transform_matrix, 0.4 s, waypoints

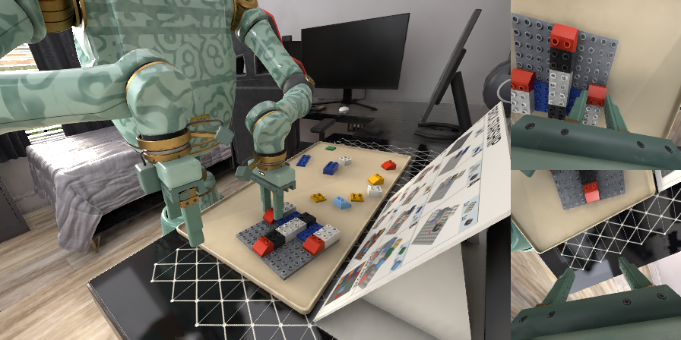R 400 -199 137, -1 0 -100, 99 -10 -1, 80. L 379 22 39, -1 0 -100, -99 10 1, 30. Base. Camera 730 -321 372, -69 59 -42, 67 74 -7
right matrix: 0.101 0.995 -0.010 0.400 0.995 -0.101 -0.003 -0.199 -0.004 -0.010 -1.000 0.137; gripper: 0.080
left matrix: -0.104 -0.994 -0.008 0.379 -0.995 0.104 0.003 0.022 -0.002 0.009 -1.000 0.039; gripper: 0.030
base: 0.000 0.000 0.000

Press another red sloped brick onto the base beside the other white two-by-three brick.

right matrix: 0.101 0.995 -0.012 0.401 0.995 -0.101 -0.003 -0.199 -0.004 -0.011 -1.000 0.136
left matrix: -0.104 -0.995 -0.011 0.379 -0.995 0.104 0.007 0.023 -0.006 0.011 -1.000 0.036; gripper: 0.000
